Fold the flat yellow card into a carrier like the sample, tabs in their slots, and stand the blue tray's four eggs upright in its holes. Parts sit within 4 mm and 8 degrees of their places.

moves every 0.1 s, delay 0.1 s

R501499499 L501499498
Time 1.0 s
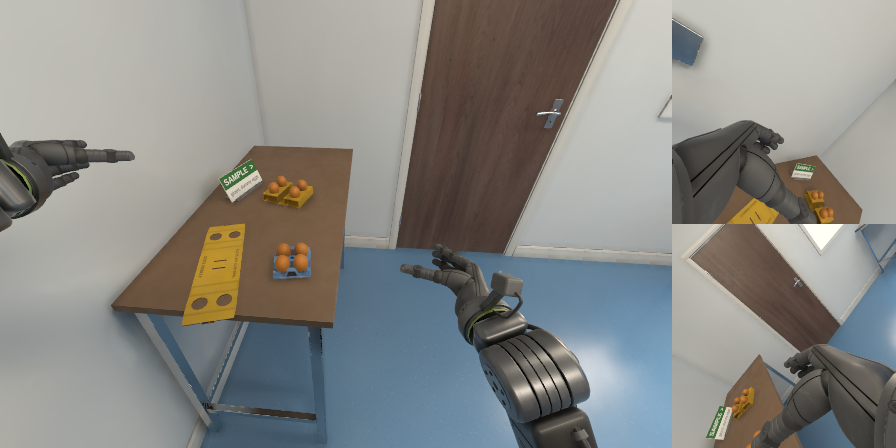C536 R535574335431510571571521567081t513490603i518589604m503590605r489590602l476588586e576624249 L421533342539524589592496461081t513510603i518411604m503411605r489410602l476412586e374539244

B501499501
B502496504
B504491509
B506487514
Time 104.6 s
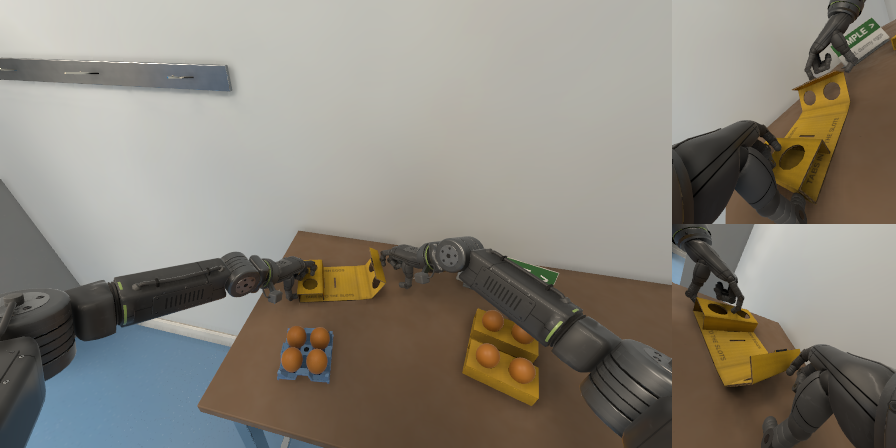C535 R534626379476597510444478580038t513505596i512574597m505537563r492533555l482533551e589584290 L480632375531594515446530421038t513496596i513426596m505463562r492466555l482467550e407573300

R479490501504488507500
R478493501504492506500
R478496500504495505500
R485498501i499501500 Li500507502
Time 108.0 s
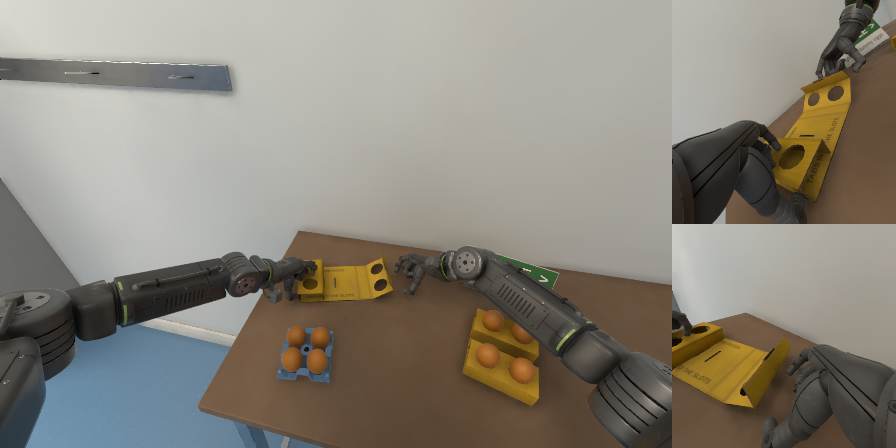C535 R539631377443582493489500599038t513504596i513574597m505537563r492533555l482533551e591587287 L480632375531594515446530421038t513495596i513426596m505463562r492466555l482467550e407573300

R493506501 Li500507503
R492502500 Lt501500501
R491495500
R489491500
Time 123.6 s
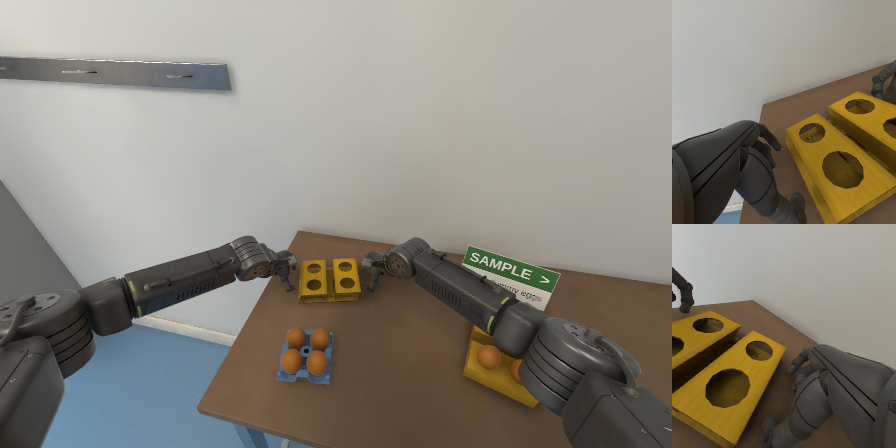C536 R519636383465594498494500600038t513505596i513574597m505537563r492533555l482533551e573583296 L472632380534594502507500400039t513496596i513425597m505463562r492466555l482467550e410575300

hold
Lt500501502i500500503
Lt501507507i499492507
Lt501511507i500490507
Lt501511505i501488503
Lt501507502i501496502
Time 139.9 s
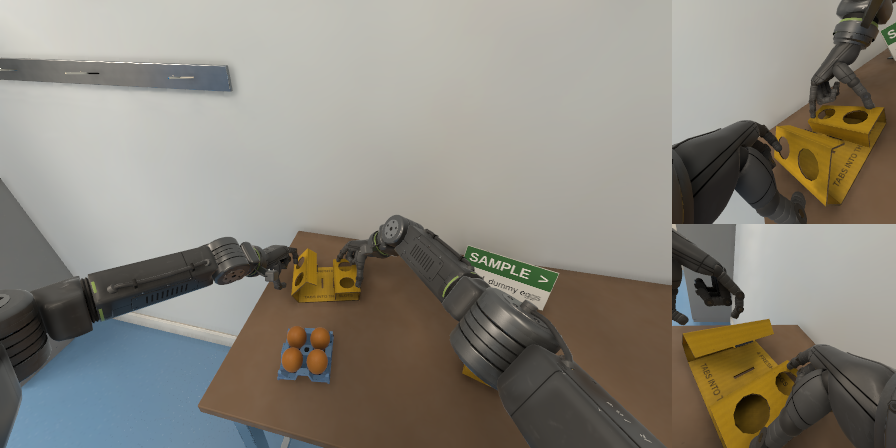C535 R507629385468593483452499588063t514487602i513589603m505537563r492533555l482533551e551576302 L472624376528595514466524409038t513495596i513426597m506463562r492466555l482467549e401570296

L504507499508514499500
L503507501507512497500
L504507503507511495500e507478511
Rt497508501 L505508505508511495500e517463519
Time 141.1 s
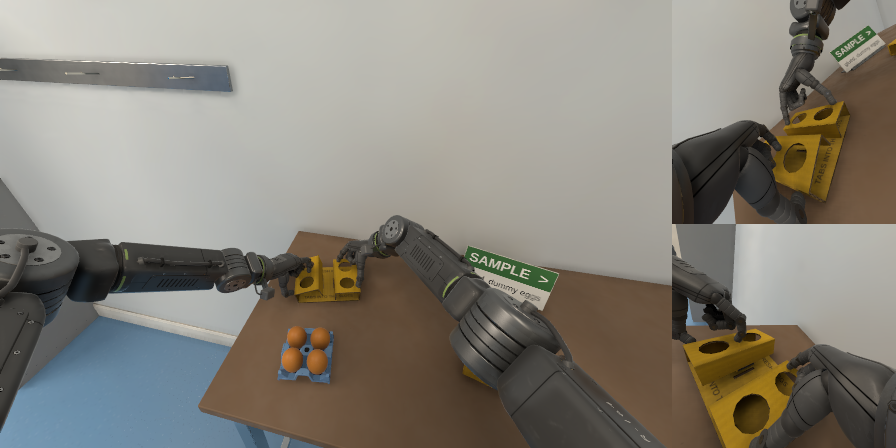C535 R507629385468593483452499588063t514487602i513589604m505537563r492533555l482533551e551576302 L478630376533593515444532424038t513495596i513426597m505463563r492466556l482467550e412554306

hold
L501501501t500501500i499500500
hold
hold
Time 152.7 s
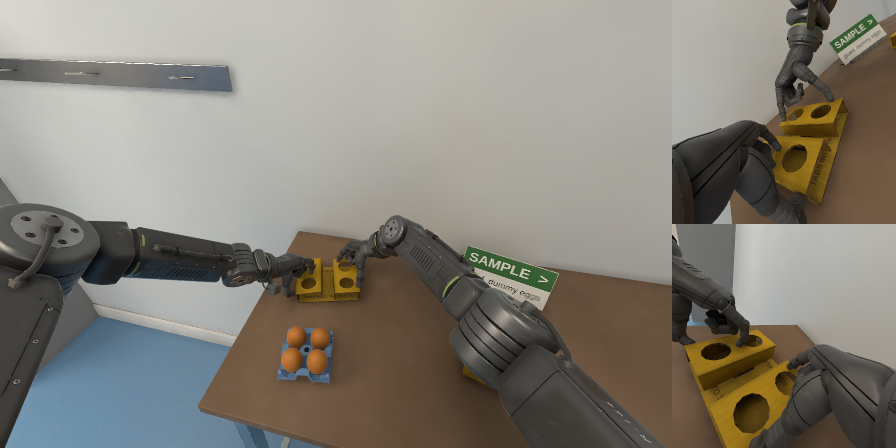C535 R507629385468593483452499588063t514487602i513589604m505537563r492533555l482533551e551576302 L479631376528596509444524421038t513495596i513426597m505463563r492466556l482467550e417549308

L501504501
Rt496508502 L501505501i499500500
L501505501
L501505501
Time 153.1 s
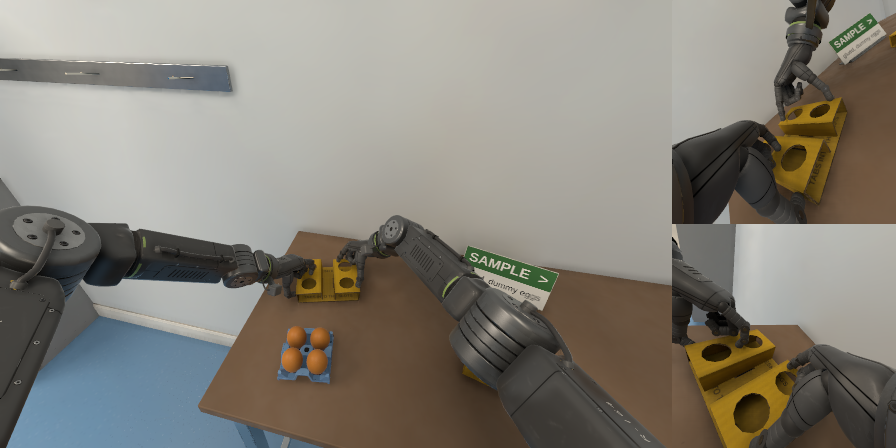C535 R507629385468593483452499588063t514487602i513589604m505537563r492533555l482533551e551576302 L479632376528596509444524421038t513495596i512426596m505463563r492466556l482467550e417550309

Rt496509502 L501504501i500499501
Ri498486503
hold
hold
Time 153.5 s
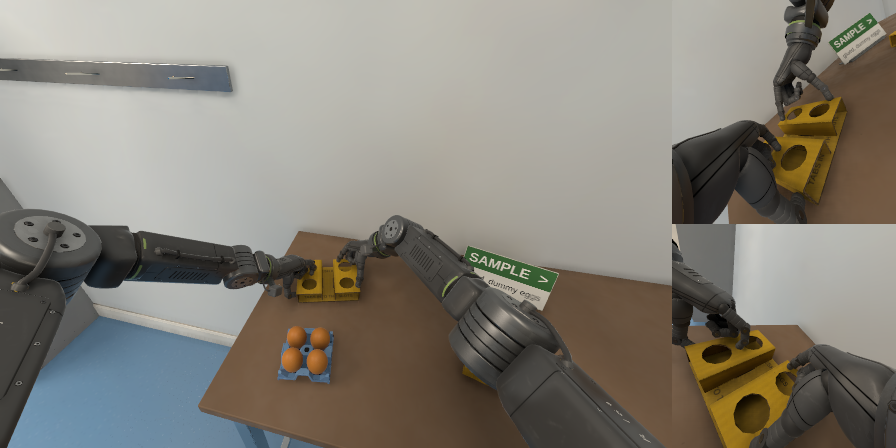C535 R507629385468593483452500588063t514488602i512589604m505537563r492533555l482533551e551576303 L479632376528596510444524421038t513496596i513427596m505463563r492466556l482467550e417551309

hold
Li499499501
hold
Rt496508501 Li499498502
Lt499500500
hold
Rt496507501
hold
Ri499485503 Lt501500500
Li499497500
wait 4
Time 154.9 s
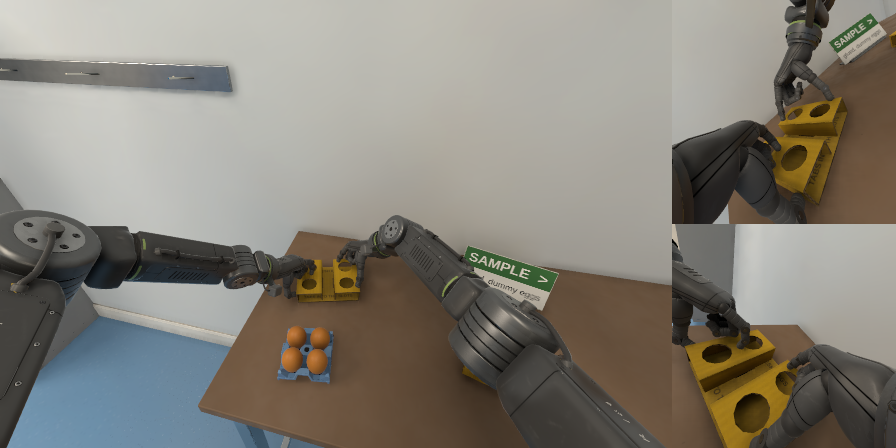C535 R507629385468593483452500588063t514488602i513589603m505537563r492533555l482533551e551576303 L479632376528595510444525421039t513496596i512425597m505463563r492466556l482467550e417551309

Rt495507501
Ri499486503
hold
Li500499501
hold
hold
hold
hold
hold
hold
hold
Li500499500
Li500499500
Li501500500
Li500500501
hold
hold
hold
Rt494507501 Li500501500
hold
hold
hold
Li500501501
hold
hold
hold
hold
hold
hold
hold
Lt500499500i500502501
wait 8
Lt500501500i500502500
R501506498 L498496500
R502493498i498486503 L494483501
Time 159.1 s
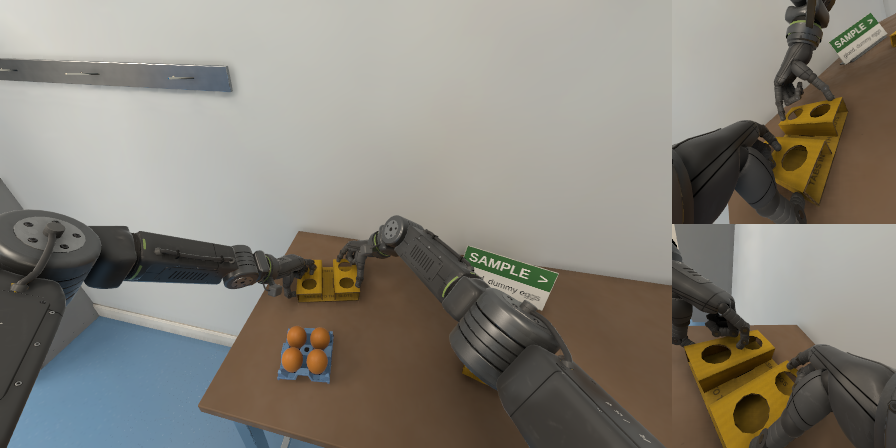C535 R507629385468593483452499588063t514487602i513589603m505537563r492533555l482533551e551576303 L479632376528595510444525421038t513495596i513426597m505463563r492466556l482467550e417551309

R506479497 L486471506e504464498
R512464493e541494499 L477464513t500499500i500499500e501466496
R518455485t501499501i500501500 L469465519e498479496
R525457476t503496500i501510498 L460470529e500493499
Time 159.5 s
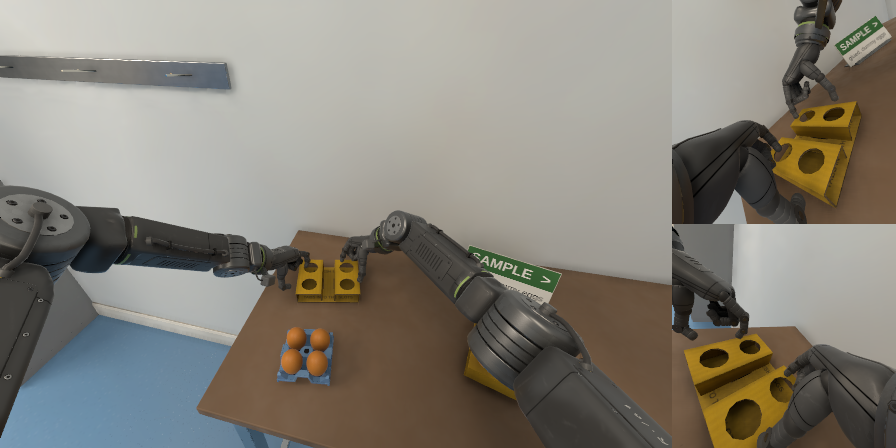C536 R509624383468593483452500588050t509494603i511576606m505537563r492533555l482533551e559576300 L475625376528596509444524420038t512496596i513427597m505463563r492466556l482467550e417542305

R526466474t504496500i502512498 L452476538e505504503
R520480481 L447481545e508518506
L448482546e511530509
L451482545e519541511
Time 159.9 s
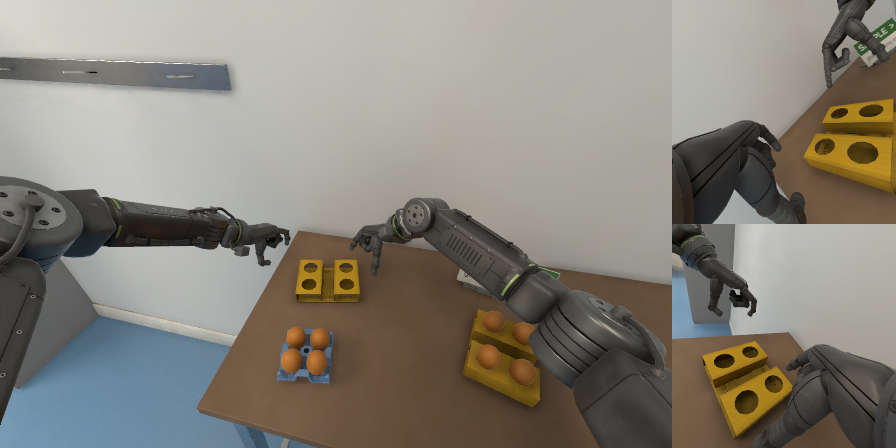C536 R516612377468593483453500588060t512490603i513588604m505537563r492533555l482533551e576574298 L461616389528596509444524421038t512495596i513426597m505463563r492466556l482467550e417542306

Re498499501 L457485536e524545512
L471491521e521535508
Le514521504
hold
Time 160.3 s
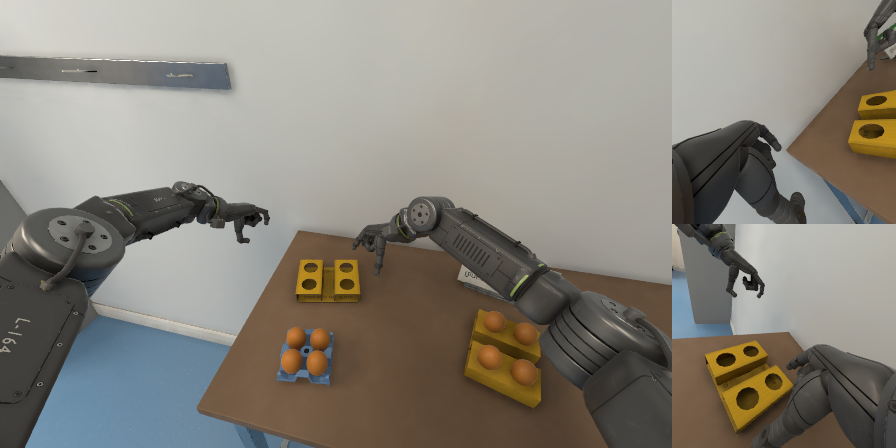C536 R517611376468593483453500588061t513489603i513589604m505537563r492533555l482533551e578573297 L448611400528596508444523421038t512495596i513426597m505463563r492466556l482467550e423553309

hold
hold
hold
hold
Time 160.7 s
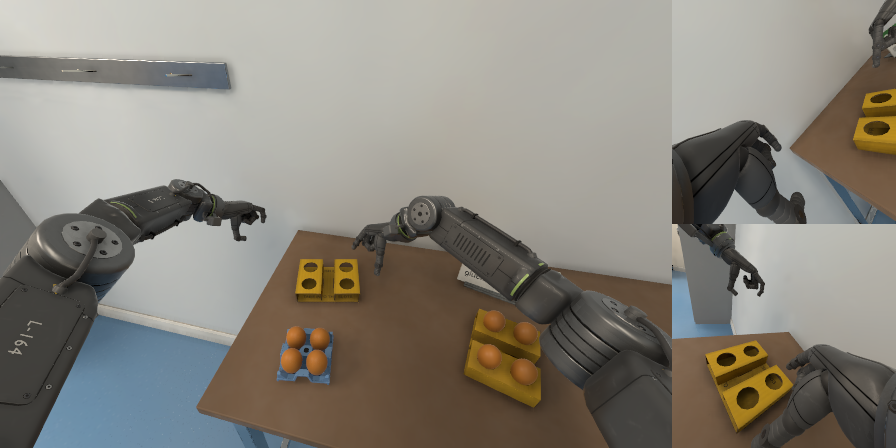C536 R517611376468593483452500588061t513489603i513589604m505537563r492533555l482533551e578573298 L445611402528596509444524420038t512495596i513426597m505463563r492466556l482467550e424554310

hold
R501500498
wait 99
R497496491505494499500t500504501i500496501
R493494483509487498500t500512501i500489501
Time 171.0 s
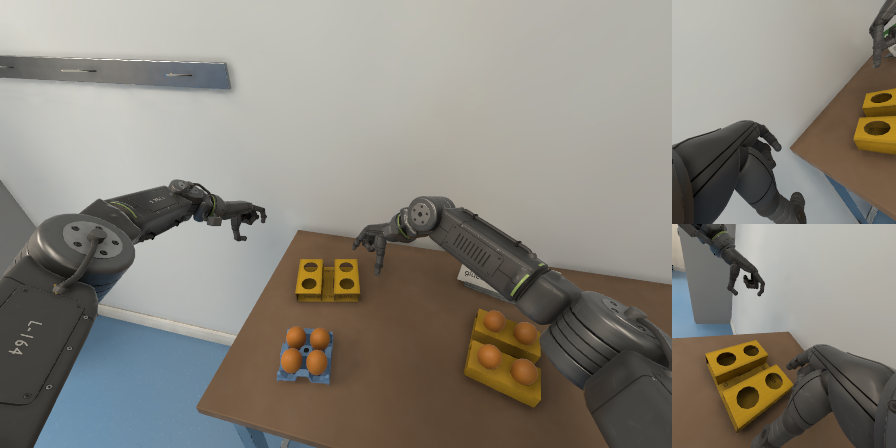C536 R517611376468593483452500588060t513490603i513588604m505537563r492533555l482533551e578573297 L445611402528596509444524420038t512495596i513426597m505463563r492466556l482467550e424554309

R490492476512482498500t500516501i500485501
R490492474513480498500t500507501i500495501m500500499r500501499l500500499
R490492474514479498500t500501500i500499500r500501500
R489493474514479498500t500501500
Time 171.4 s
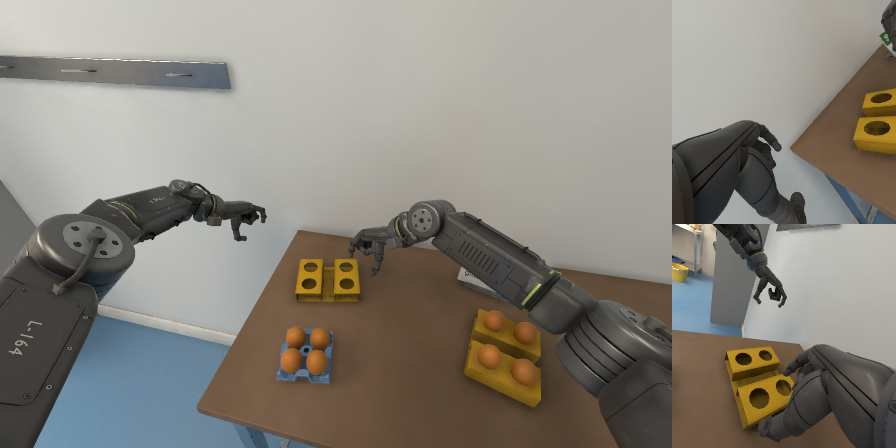C536 R514609370473596490436491577042t513502605i513577606m505537562r492534555l482533550e582575295 L445611402528596509444524420038t512495596i513426597m505463563r492466556l482467550e424554310

R489494474513479498500t500507500i500494500
R489494474513479498500t500501500i500499500
R490495474513479498500t500501500i500499500
R489496473513479498500t500505500i500495500m500500499r500500499l501500499
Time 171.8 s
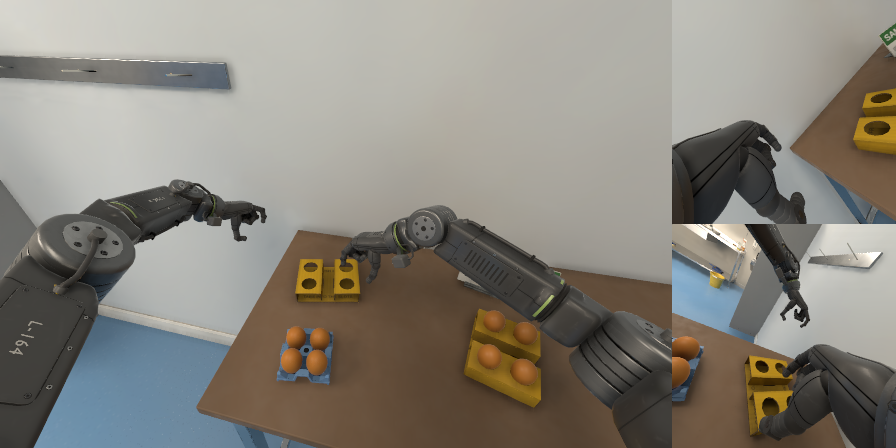C536 R511607362477597499420482557038t513505605i513574606m505537562r492534555l482533550e586577293 L445611402528596509444524420038t512495596i513426597m505463563r492466556l482467550e424554310

R490497473513479498500t500501500i500499500m500500501r500499500l501500500
R490498474514480497500t500505500i500494500m500500499r500500499l500500499
R490499474514480497500t500498500i500502500m500500501r500500501l500500501
R489499474514479497500
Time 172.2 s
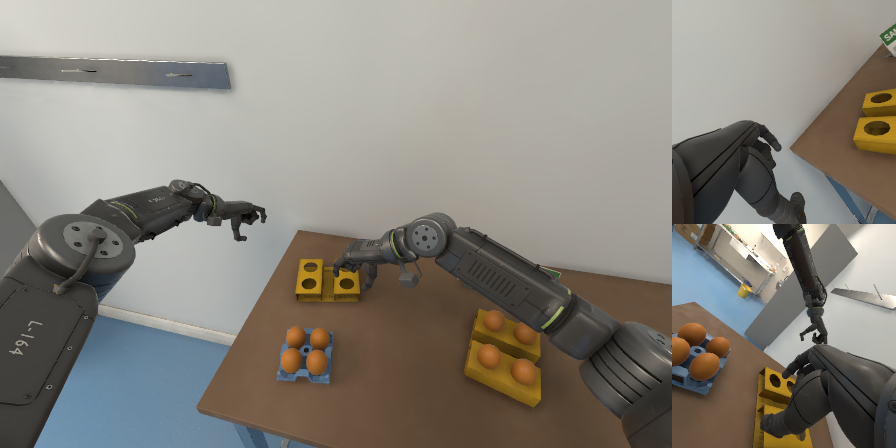C536 R507607354479597509409477534032t513508605i513570606m505537562r492534555l482533549e589579291 L445611402528596509444524420038t512495596i513426597m505463563r492466556l482467550e424555310

R490499474513479498500
R490500474513479498500e503502497
R490501474513479498500
R490502474513479498500
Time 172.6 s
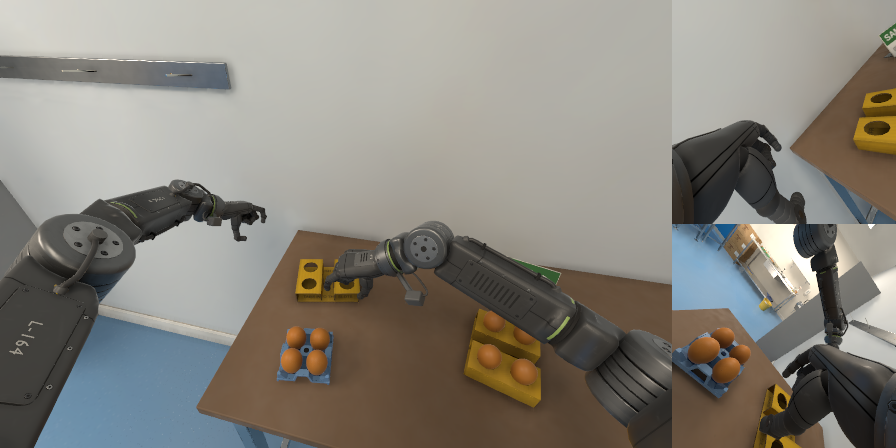C536 R504607346478596520403476508036t513506605i513573606m505536563r492534556l482533550e590581289 L445611402528596509444524420038t512495596i513426597m505463563r492466556l482467550e424555310

R490503474513479498500
R490504474513480497500
R490505474514480497500
R490506474514480497500
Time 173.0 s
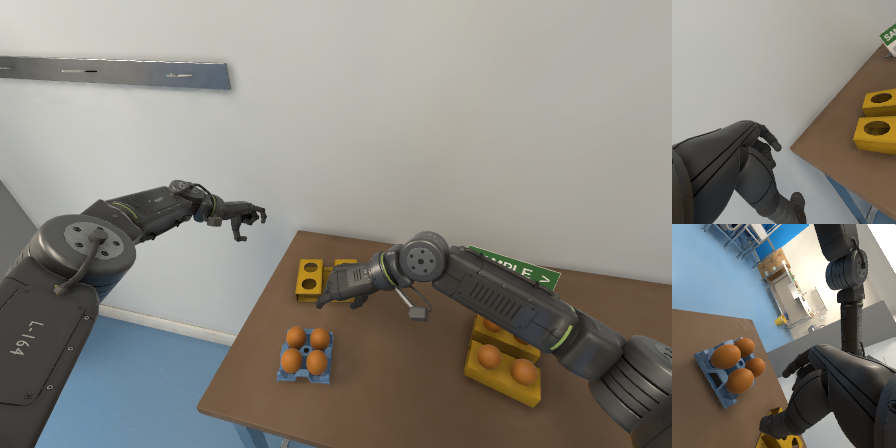C536 R500608338475593529404480482036t513506605i513573606m505536563r492534556l482533550e591582288 L445611402528596509444524420038t512495596i513426597m505463563r492466556l482467550e424555310

R491508474514479498500
R491509474513479498500
R491511475513479498500
R490512475513479498500
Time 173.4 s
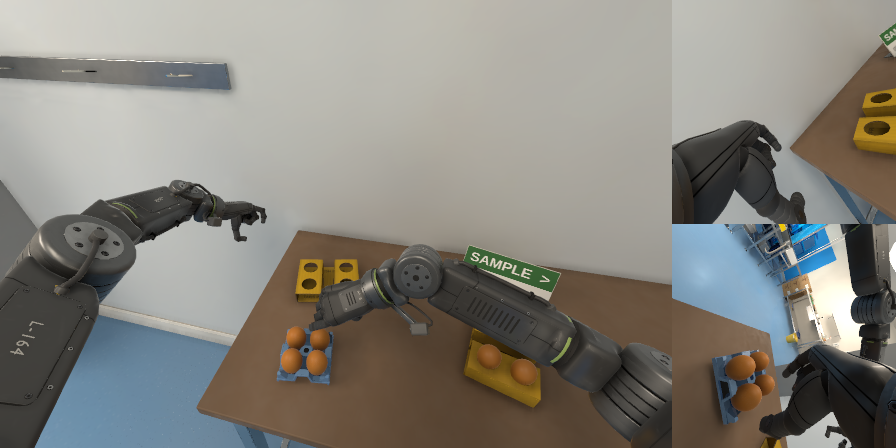C536 R497610330470588537411487457036t513506605i513573606m505536563r492534556l482533550e591584287 L445611402528596509444524420038t512495596i513426597m505463563r492466556l482467550e424555310

R490514475514479497500
R491513476513481498500
R494510482509486498500
hold
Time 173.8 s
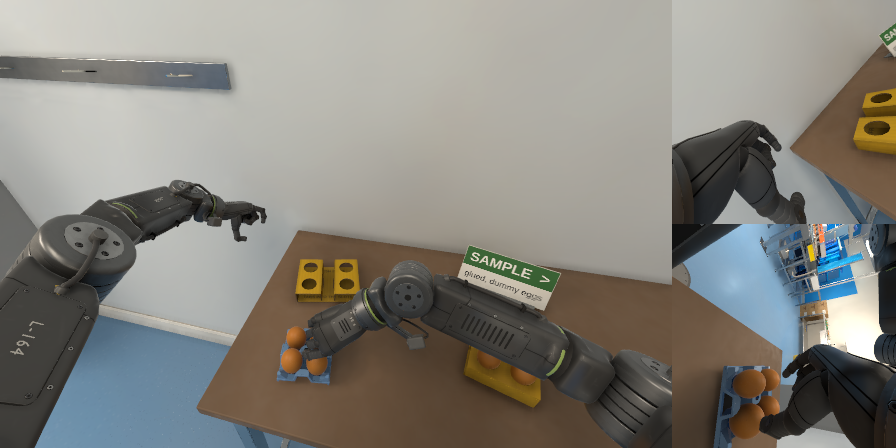C536 R493615323463583542423498437036t513506605i513573606m505536563r492534556l482533550e591586286 L445611402528596509444524420038t512495596i513426597m505463563r492466556l482467550e424555310

hold
R500500498
hold
hold
R499507497
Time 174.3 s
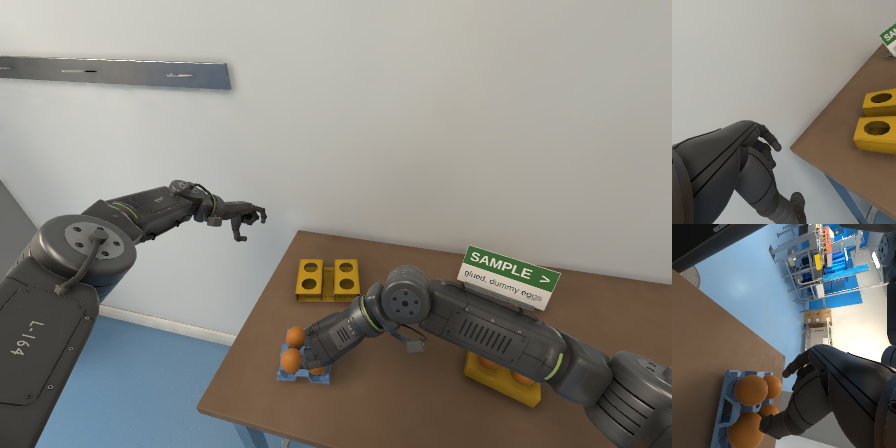C536 R493616321462582542425500433036t513506605i513573606m505536563r492534556l482533550e590587286 L445611402528596509444524420038t512495596i513426597m505463563r492466556l482467550e424555310

R498514496t500502500i500499500
R498520496t500503500i500497500
R498521498501500501500i500498500
R498520499t500507500i500493500m500500498r500500498l500500498
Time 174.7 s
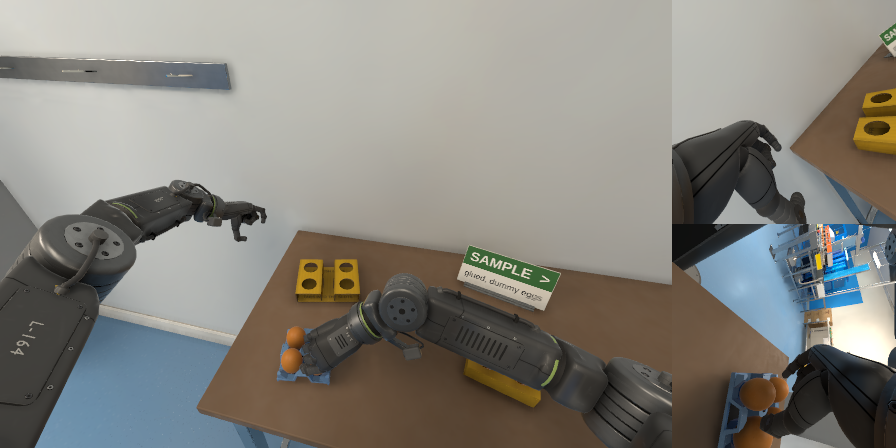C536 R492620321462582542425500433033t513508605i513571606m505536563r492534556l482533550e590589285 L445611402528596509444524420038t512495596i513426597m505463563r492466556l482467550e424555310

R498516500t500499500i500501500m500500499r500500499l501500500
R499510500t500504500i500496500
Rt500498500i500501500m500500501r500500501l500500501
hold
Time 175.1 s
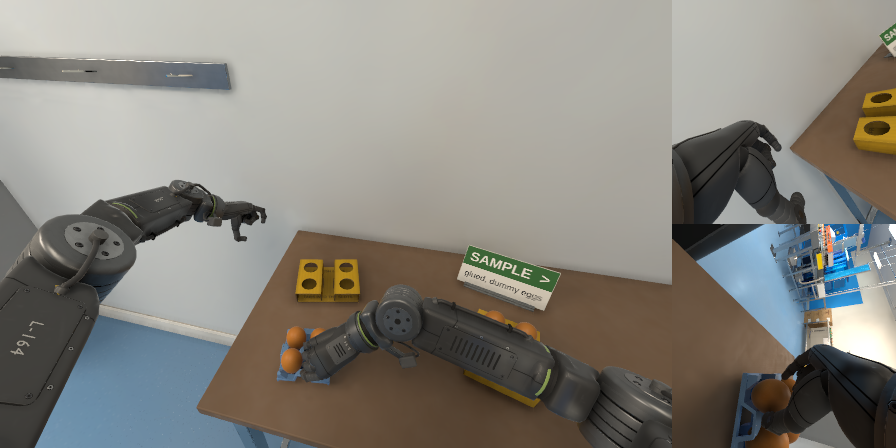C536 R491625321461582543425500433029t513511605i513568606m505536562r492534555l483533550e589592284 L445611402528596509444524420038t512495596i513426597m505463563r492466556l482467550e424555310

Rt500502500i500498500
Rt500505500i500494500
Ri500493500
Rt500505500i500494500
Rt500502499i500497499
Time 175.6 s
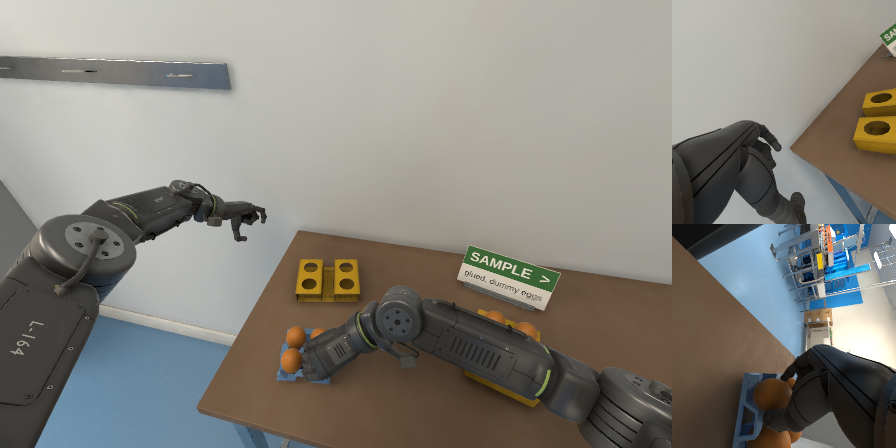C536 R491626321461582543425500433024t513513605i513564606m505537562r492534555l482533550e589592284 L445611402528596509444524420038t512495596i513426597m505463563r492466556l482467550e424555310

Rt500506499i500493499m500500499r500500499l500500499
Rt501511498i501489497m500500497r500500497l501500498
Rt501512498i501488497
Rt500513498i501488497m500500497l501500498
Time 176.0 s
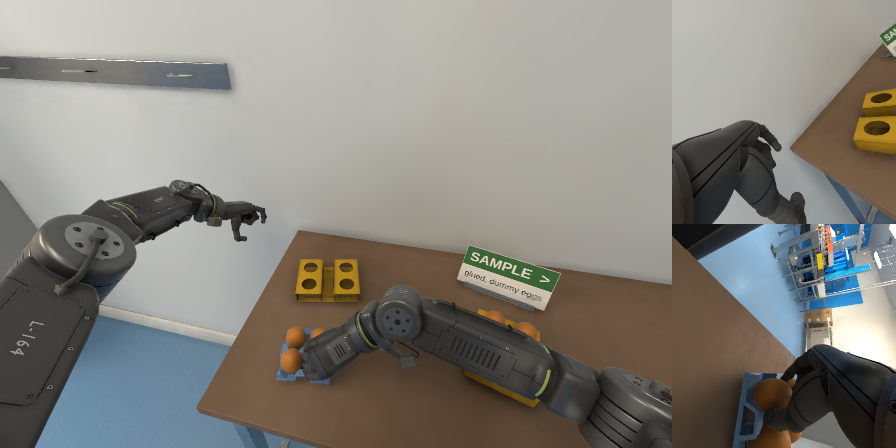C536 R491626321461582543425500433022t513514604i513561605m505537561r492534554l482533549e589592284 L445611402528596509444524420038t512495596i513426597m505463563r492466556l482467550e424555310

Rm500500497r500500498l501500498
Rr500500498
Rt501513498m500500497r500500498l500500498
hold
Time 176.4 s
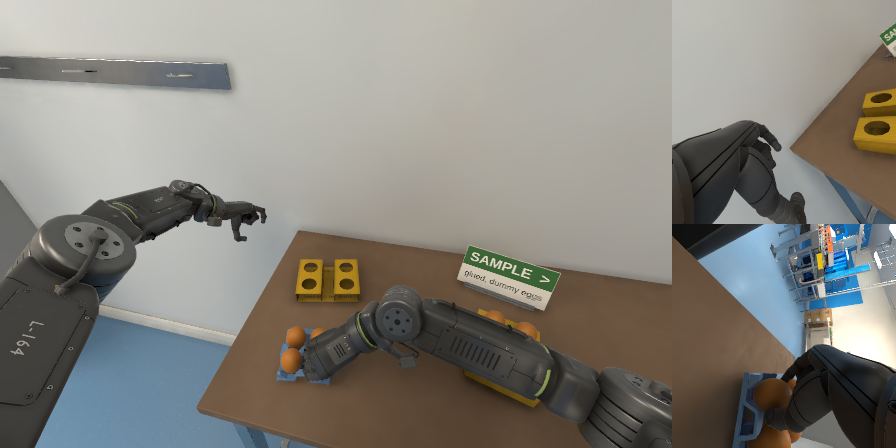C536 R491626321461582543425500433021t512515604i512561605m505537557r492534552l483533547e589592284 L445611402528596509444524420038t512495596i513426597m505463563r492466556l482467550e424555310

Rm500500498r500500498l500500498
Rm500500498r500500498
R500495499e500494503
R500487499
R501476499m500501499r500501499l500501499
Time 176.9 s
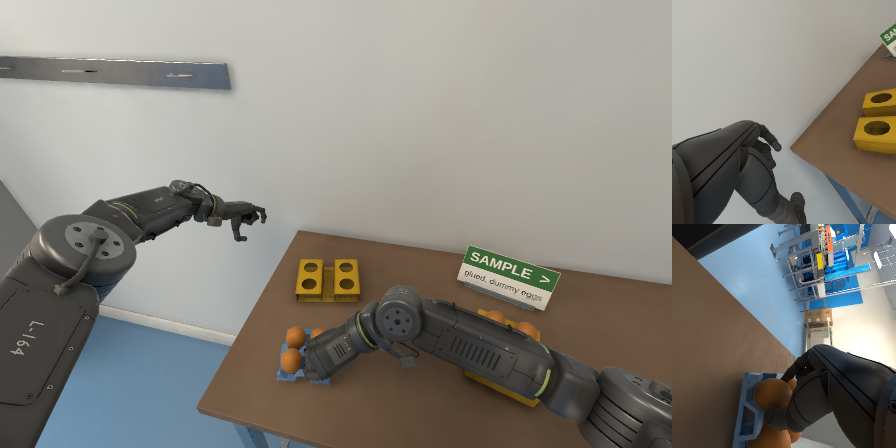C536 R491625321461582543425500433021t513515604i512561605m505537554r492534549l482533544e589592284 L445611402528596509444524420038t512495596i513426597m505463563r492466556l482467550e424555310

R501465499
R500460508500503500500
R497462522500509500500
R494470538500515500500r499501499l500501499
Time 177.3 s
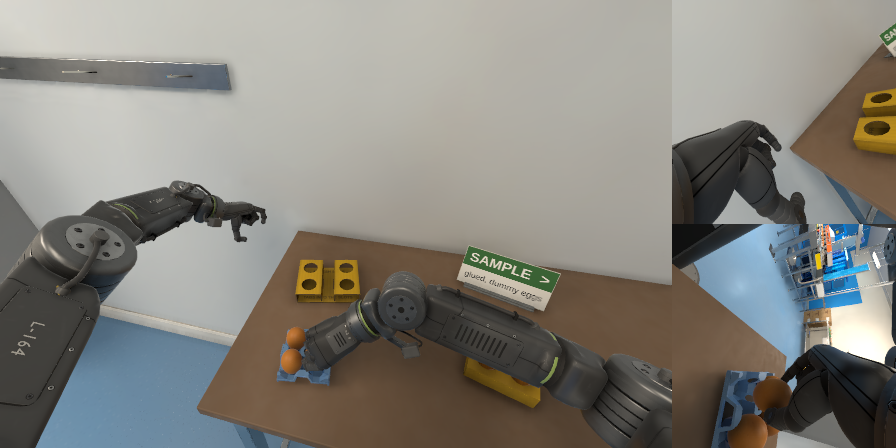C536 R491616322462582543425500434022t513515604i512561605m505538553r492534548l482534544e589587286 L445611402528596509444524420038t512495596i513426597m505463563r492466556l482467550e424555310

R492478551500519500500
R491485558500522500500
R491490562500523500500
R491494564501524500500
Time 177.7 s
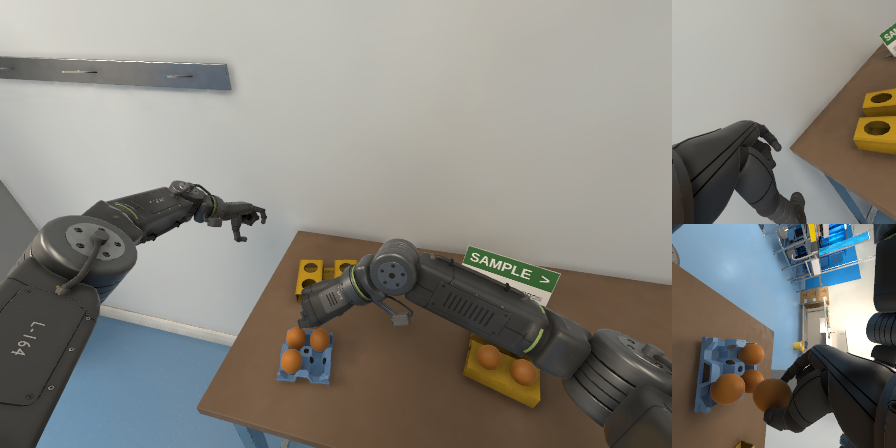C536 R489608337471582549414500449022t513515604i512561605m505538553r491535547l482535543e584583292 L445611402528596509444524420038t512495596i513426597m505463563r492466556l482467550e424555310

R491498564501524500500
R491501564501525500500e462489516
R491505564501525500500e457489515
R492510563502524500500e454489513
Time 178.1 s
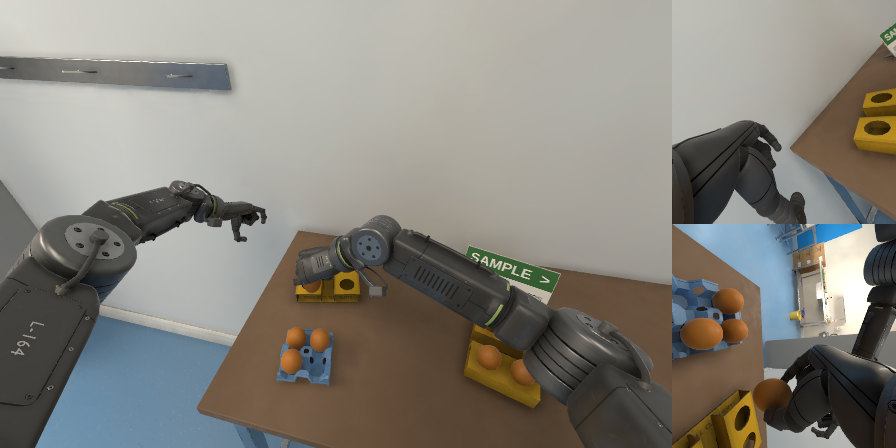C536 R486607358485583554404500473022t513515604i512561605m505538553r491535547l482535543e573579297 L445611402528596509444524420038t512495596i513426597m505463563r492466556l482467550e424555310

R492515561502523500500
R493518554502521500500
R494519545501518500500e446486506
R496515532501513500500e456485503
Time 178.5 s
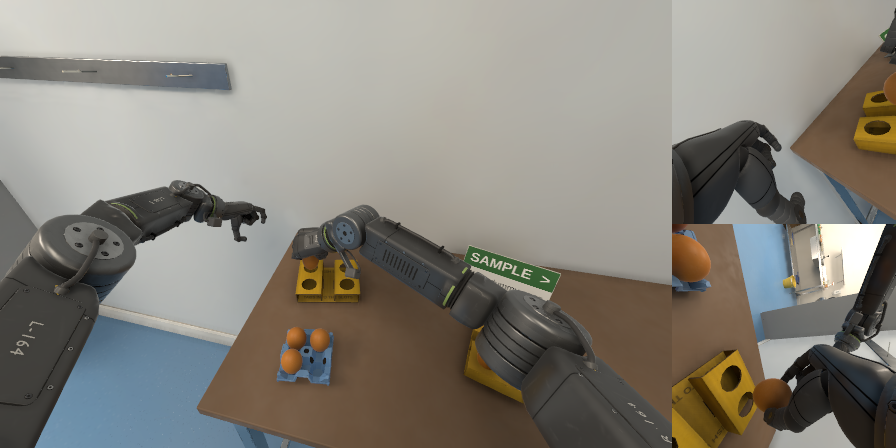C536 R484612378499582557400500499022t513515604i512561605m505538553r491535547l482535543e557576301 L445611402528596509444524420038t512495596i513426597m505463563r492466556l482467550e424555309

R499508519
hold
hold
R501499498501501500500t500513498r500501499
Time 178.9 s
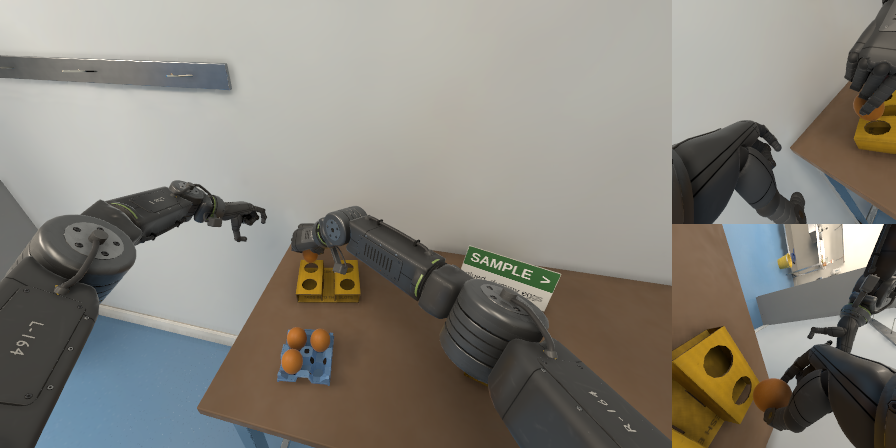C536 R483616387505582557401500510022t513515604i512561605m505538553r491535547l482535543e547572301 L446611402528596509444524420038t512495596i513426597m505463563r492466556l482467550e424555309

hold
hold
hold
R501506496500500499500
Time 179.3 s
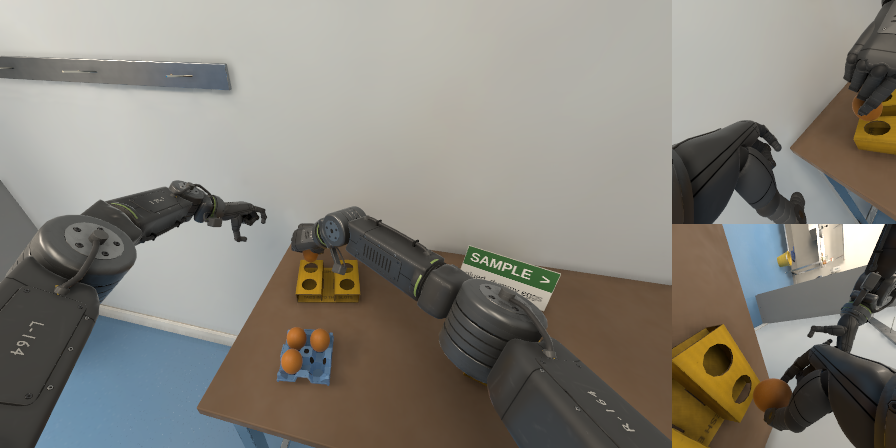C536 R483616387506582557401500511022t512515605i512561605m505538553r491536547l482535543e546572301 L445611402528596509444524420038t512495596i513426597m505463563r492466556l482467550e424555310

R501513495499500499500e494501499
R500519494
R501519495499500499500
R501517496
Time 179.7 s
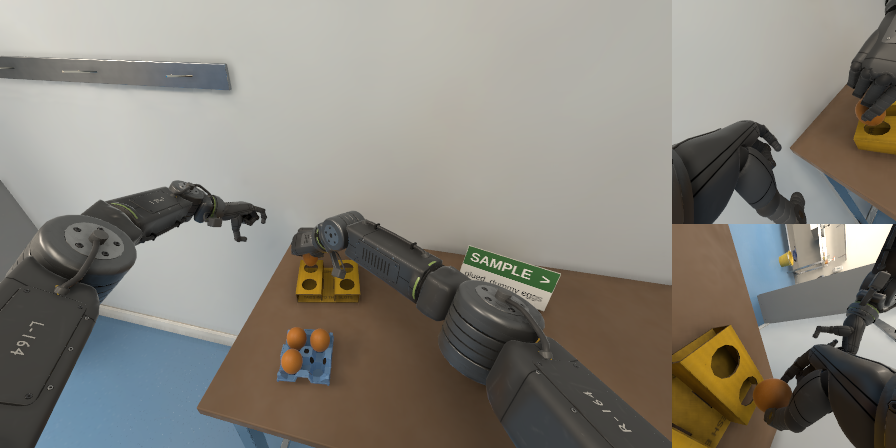C536 R483619387507582556401501511022t512515605i512561605m505538553r491536547l482535543e546572301 L445611402528596509444524420038t512495596i513426597m505463563r492466556l482467550e424555310

R501513497
R501508497
Rt500510499i501491499
Rt500503500i500497500
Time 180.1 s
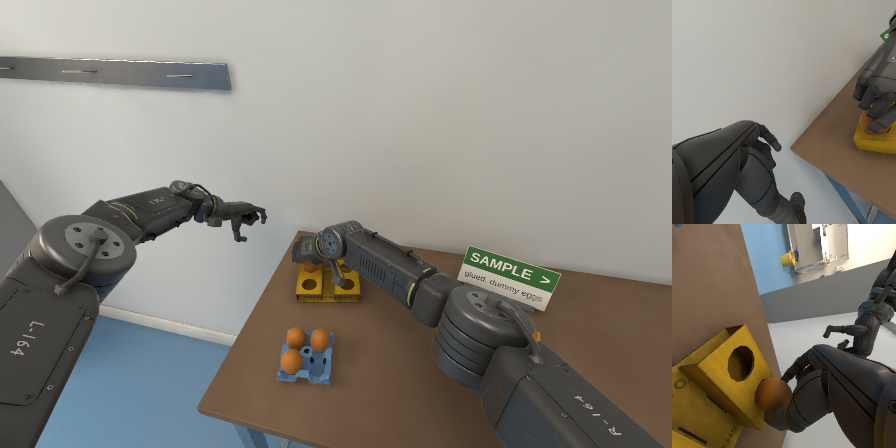C536 R482624386507583556401501511022t512515605i512561605m505538553r491536547l482535543e544574300 L446611402528596509444524420038t512495596i513426597m505463563r492466556l482467550e424555309

Rt500499500i500501500
R502499498t500499500
Rt500498500i500501500
Rt500498500i500502500
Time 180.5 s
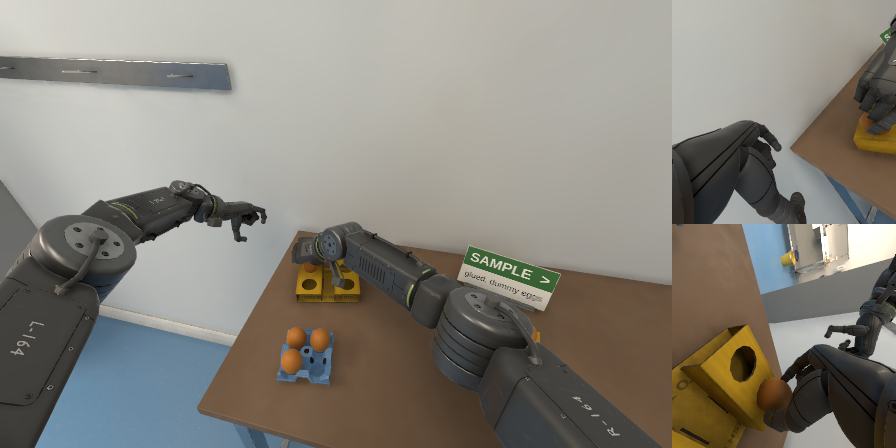C536 R483625387507583556401501511024t512513605i512563605m505538553r491536547l482535543e544575300 L445611402528596509444524420038t512495596i513426597m505463563r492466556l482467550e424555310

Rt500495500i500506500m500500501r500499501l500500501
R501499497t500494500i500509500m500499505l501498502
Rt501495500m500500505r500500504l500499503
Rm500500505r500499503l501498504
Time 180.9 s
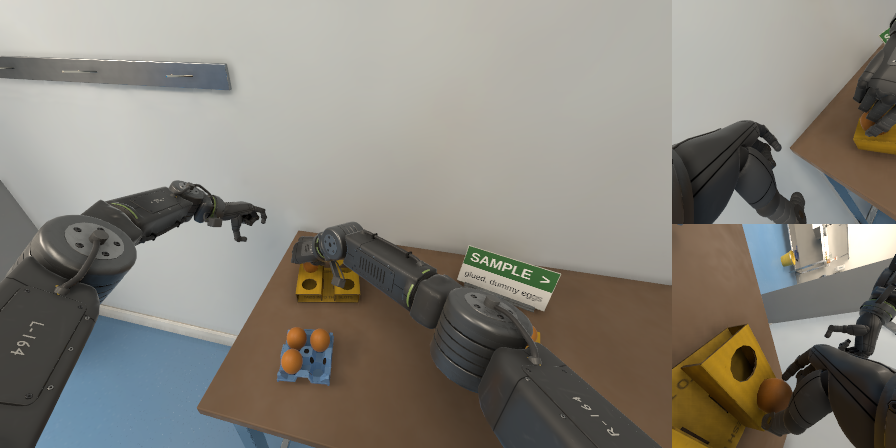C536 R483625387507583556401501511031t512509605i512568605m505537555r491535548l482534543e543575300 L446611402528596509444524420038t512495596i513426597m505463563r492466556l482467550e424555310

Rm500500505r500499506l500499505
hold
Rr500500504
hold
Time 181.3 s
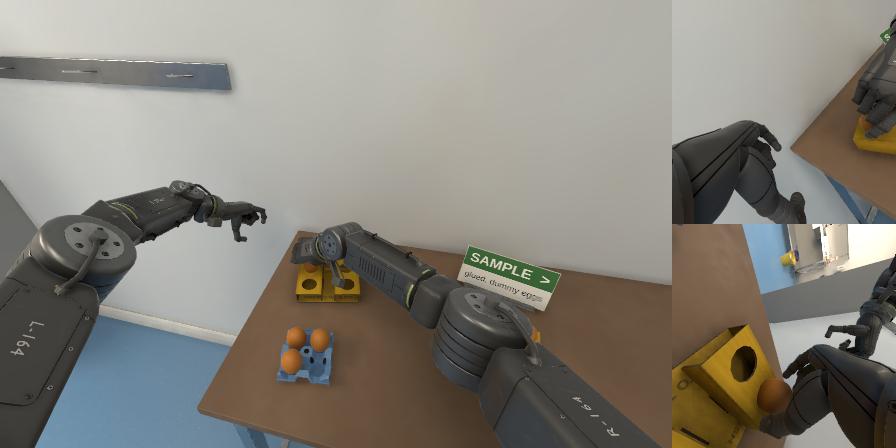C536 R483625386507583556401501511036t513506605i512572605m505537562r492534554l482532549e543575300 L446611402528596509444524420038t512495596i513426597m505463563r492466556l482467550e424555310

Rr500500501l501500501
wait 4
R502498496
R502497496
hold
hold
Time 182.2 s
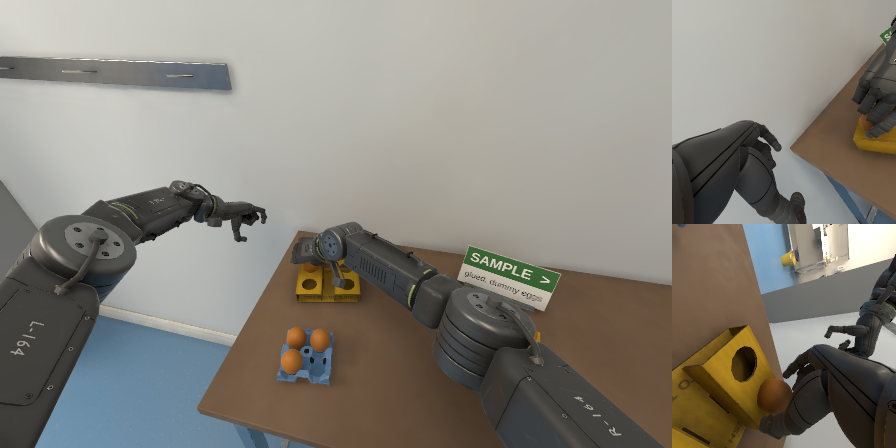C536 R483625386507583556401502511036t513506605i512572605m505537562r492534555l482532550e544575300 L446611402528596509444524420038t512495596i513426597m505463563r492466556l482467550e424555310

hold
R501484497
R501469496
R501459486
R500459473500499500500e537480505
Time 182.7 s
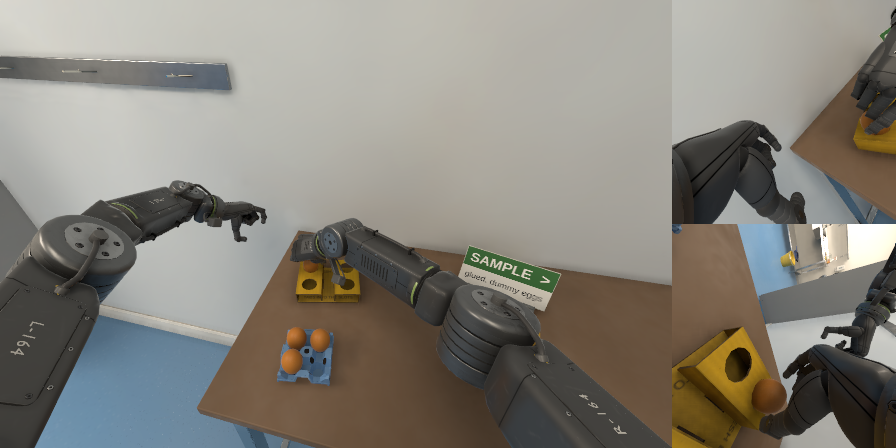C536 R483623386507583556401501511036t513506605i512572605m505537562r492534555l482532550e546573301 L446611402528596509444524420038t512495596i513426597m505463563r492466556l482467550e424555309

R499467455e546484503
R499476441500498500500
R498484433
R497489429500498501500
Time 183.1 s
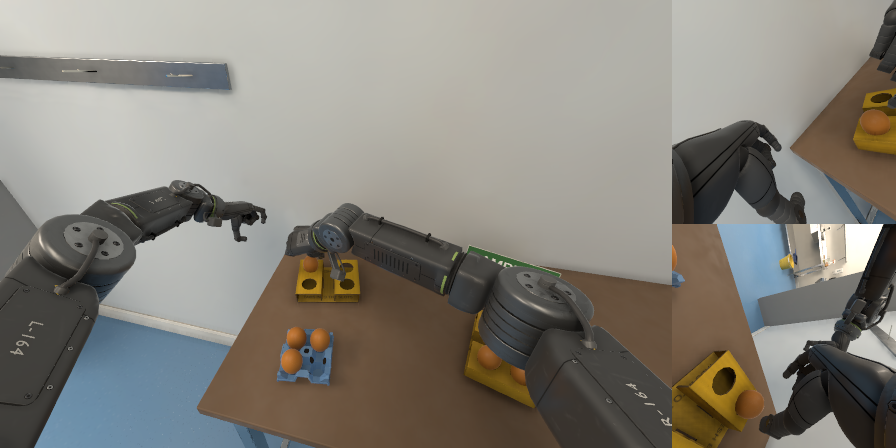C536 R482609375507582556401502510036t513506605i512572605m505537562r492534555l482532550e560567303 L445611402528596509444524420038t512495596i513426597m505463563r492466556l482467550e424555309

R497494428
R497499428
R497503429499498500500
R497507429
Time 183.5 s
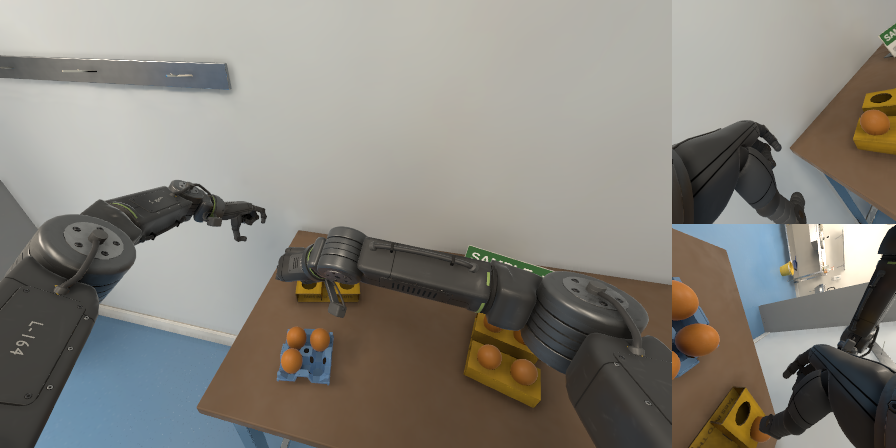C536 R481606352505582557400501508036t513506605i512572605m505537562r492534555l482532550e571568301 L445611402528596509444524420038t512495596i513426597m505463563r492466556l482467550e424555310

R496512431500498500500e509516493
R497515435e505518493
R497517444e502518494
R498516455499499501500
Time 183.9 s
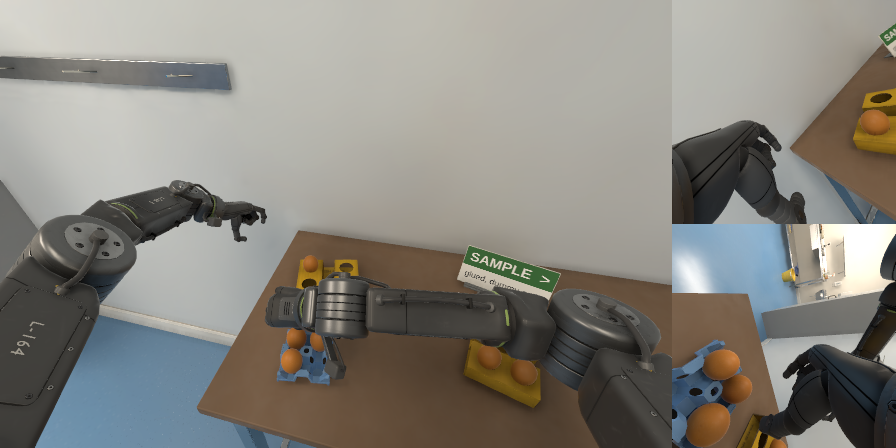C536 R480610331504582558400501507036t513506605i512572605m505537562r492534555l482532550e575574298 L445611402528596509444524420038t512495596i513426597m505463563r492466556l482467550e424555310

R499511471
R500506484
hold
hold
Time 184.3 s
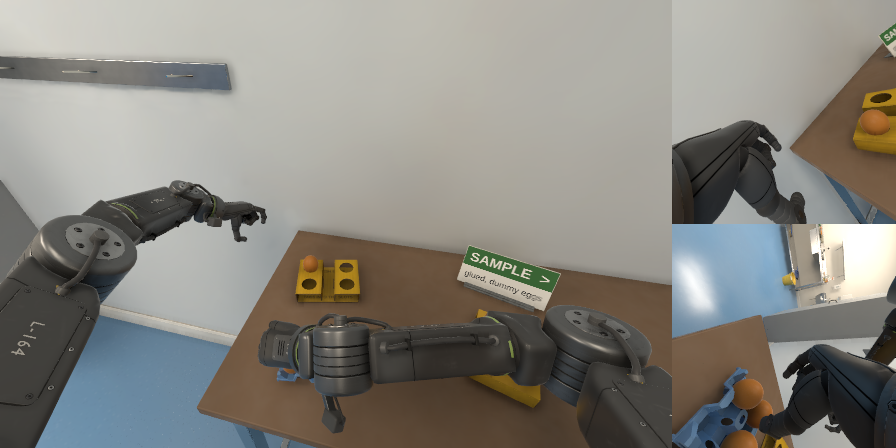C536 R479614319503582557400500506036t513506605i512572605m505537562r492534555l482532550e575578297 L445611402528596509444524420038t512495596i513426597m505463563r492466556l482467550e424555310

hold
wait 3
R500500501
hold
hold
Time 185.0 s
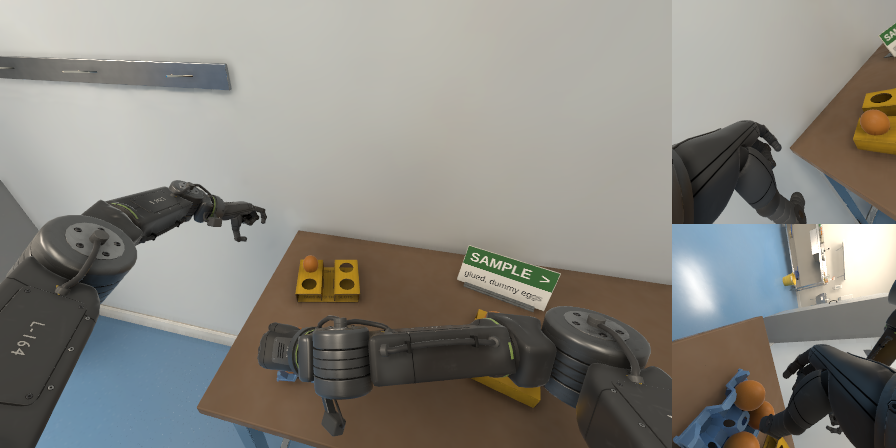C536 R479614319503582557400500506036t513506605i512572605m505537562r492534555l482532550e575579297 L445611402528596509444524420038t512495596i513426597m505463563r492466556l482467550e424555310

hold
hold
R501508502501500500500
R500517505t500501500i501497500
R500524507
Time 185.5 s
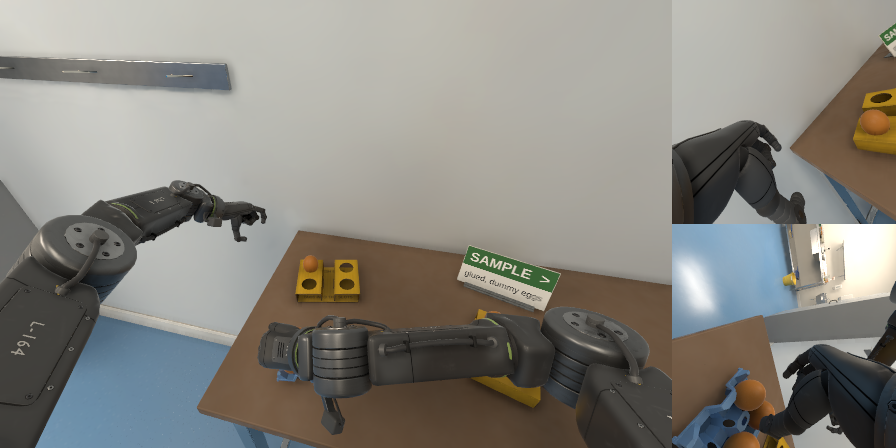C536 R479616320503582557400500506036t513506605i512572605m505537562r492534555l482532550e575579297 L445611402528596509444524420038t512495596i513426597m505463563r492466556l482467550e424555310

R500525507t500507500i501493500m500500499r500500499l500501499
R501523505t500503500i500499500m500500501r500499500l500501500
R501518503t500503500i500496500m500499500
R501511501t500499500i500502500m500500501r500500501
